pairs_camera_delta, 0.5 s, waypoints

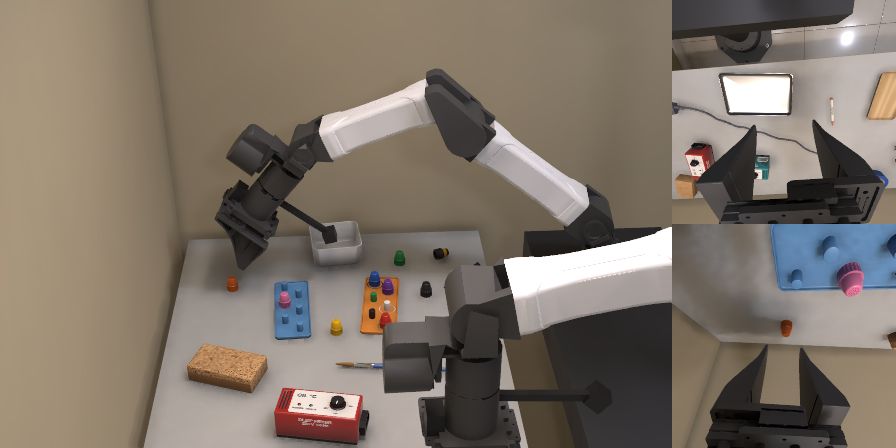R -155 57 1798, -59 65 47, -10 52 -85, 42. L 190 287 1159, 3 86 52, 2 52 -86, 75. Camera 1044, -4 -85 -52

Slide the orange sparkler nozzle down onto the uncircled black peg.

R: position x=-24 y=+34 z=+21 rotation rx=+0.0 ry=+0.8 rz=+0.0 | L: position x=+0 y=+0 z=+0
